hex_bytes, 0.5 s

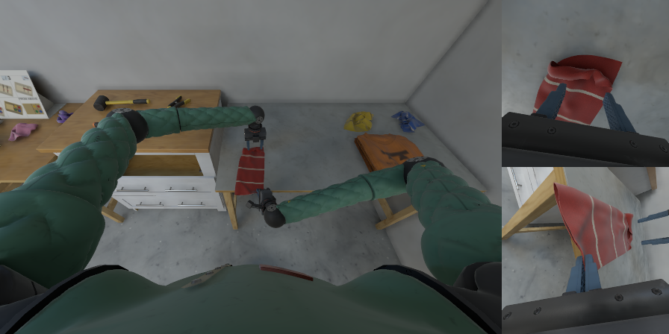R 39 741 400, -26 55 79, 0 -82 57, 3. L 22 693 659, 1 100 -3, 99 0 10, 62. Base. Head 0 53. Camera 1554, 0 80 60, 100 0 0

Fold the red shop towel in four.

7FE800800800800800FD572B7989DB7FE80E79F6FC800800800800800
